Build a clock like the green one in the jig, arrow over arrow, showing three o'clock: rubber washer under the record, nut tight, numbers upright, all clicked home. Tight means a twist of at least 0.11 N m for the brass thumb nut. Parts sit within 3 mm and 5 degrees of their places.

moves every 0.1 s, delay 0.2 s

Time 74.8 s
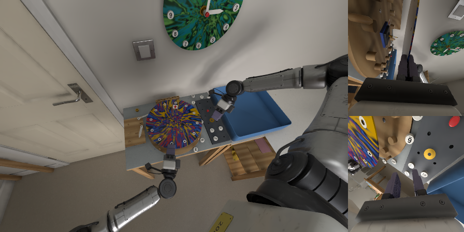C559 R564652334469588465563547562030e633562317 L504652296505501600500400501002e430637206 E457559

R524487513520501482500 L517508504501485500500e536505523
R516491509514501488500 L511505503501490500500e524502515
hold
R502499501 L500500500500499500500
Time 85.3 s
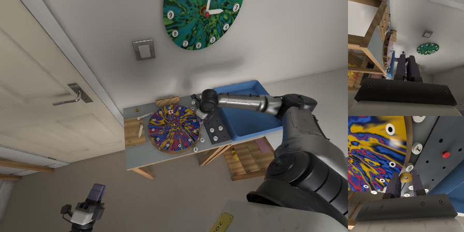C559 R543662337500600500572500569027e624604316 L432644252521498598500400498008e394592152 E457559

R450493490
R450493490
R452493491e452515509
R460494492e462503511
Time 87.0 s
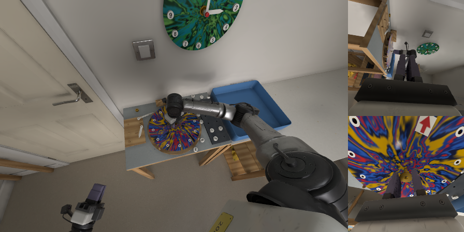C559 R506662330500600500572500569027e586626321 L432644252521498598500400498008e394592152 E457559

R500508500
R500510500
R500507500
hold
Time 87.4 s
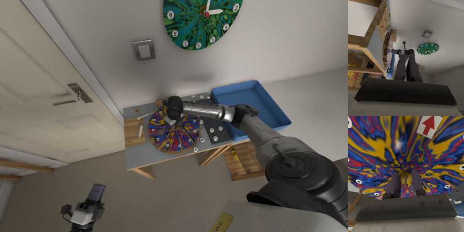C559 R505667330500600500572500569027e587628320 L432644252521498598500400498008e394592152 E457559

hold
R501500499500500500511
hold
R500500500
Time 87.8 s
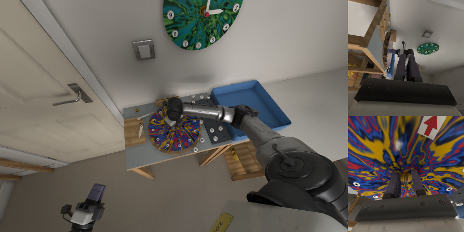C559 R505668330500600500572500569027e586628320 L432644252521498598500400498008e394592152 E457559

hold
hold
hold
R500497500
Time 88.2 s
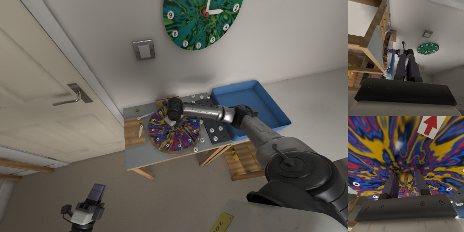C559 R506668330500600500572500569038e587628320 L432644252521498598500400498008e394592152 E457559

R500480500
R500464500
R500472501
R500490500
R500500499
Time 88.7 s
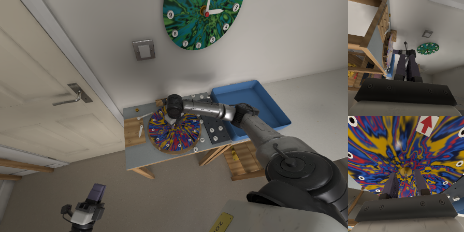C559 R506661330500600500572500569038e586626322 L432644252521498598500400498008e394592152 E457559

hold
R498499502500501500497
R491497505501503500496
R481496508501506501500
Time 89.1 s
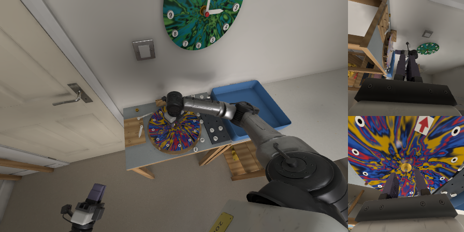C559 R506658330500600500572500569038e586625322 L432644252521498598500400498008e394592152 E457559

R467501514501510501500
R456506520501514501500
R451508522502516501497
R450508522502516501500
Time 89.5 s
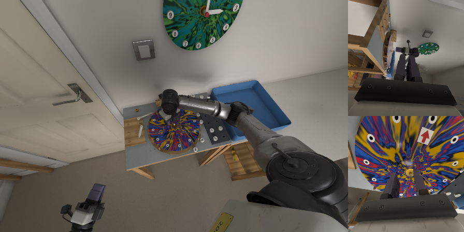C559 R498657334499600501578500562034e578627323 L432644252521498598500400498008e394592152 E457559

R451508522502516501500
R450508523503516501500
R450509523503517501500
R450509522503517501500
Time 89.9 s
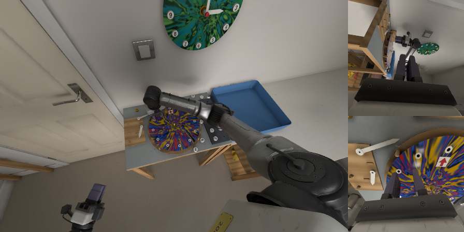C559 R477661343499600503590500543031e556628322 L432644252521498598500400498008e394592152 E457559

R450509522503516501500
R452508522503515501500
R462510518502512501500
R475511512502508501500
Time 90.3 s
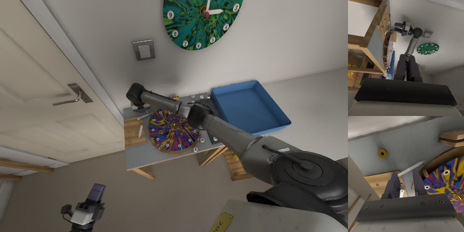C559 R456664352499600507598499520031e532622318 L432644252521498598500400498008e394592152 E457559

R489508506501504500500
R497503502501502500500
hold
hold
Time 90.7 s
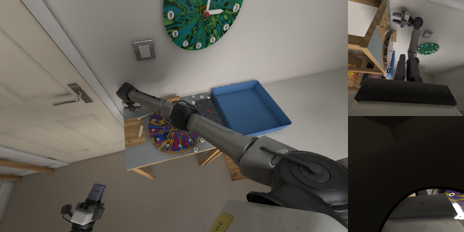C559 R444668358500600508600500507031e515613313 L432644252521498598500400498008e394592152 E457559

hold
hold
R500509501500498500500
R500517501500497500500
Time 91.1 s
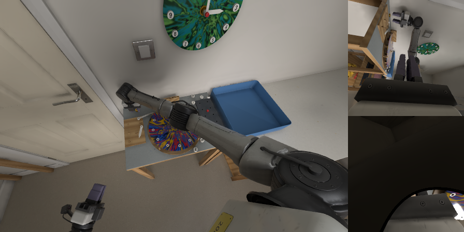C559 R444668358500600509600500506031e515613313 L432644252521498598500400498008e394592152 E457559

R500518500
R500513499
hold
hold
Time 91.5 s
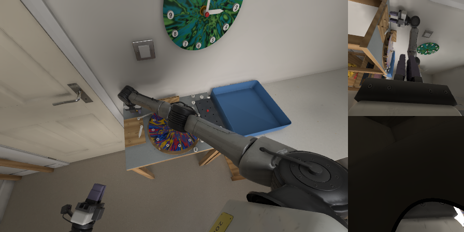C559 R444674358499600509600500509031e513613311 L432644252521498598500400498008e394592152 E457559

R500500501
hold
hold
R500500500500500500497
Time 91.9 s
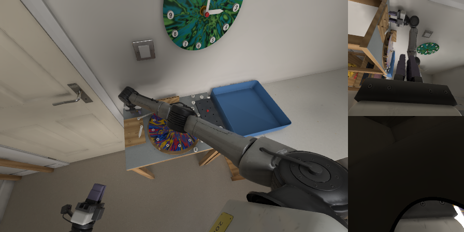C559 R445675358499600509600500509031e512613311 L432644252521498598500400498008e394592152 E457559

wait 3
R500500500500500500497
R500500500500500500497
R500500500500500500497
R500500500500500500497
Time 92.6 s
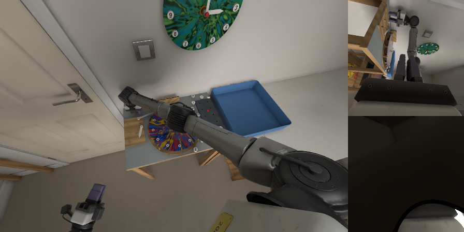C559 R444675358499600509600500509027e512612311 L432644252521498598500400498008e394592152 E457559

R500500500500500500497
R500500500500500500497
hold
R500500500500500500497
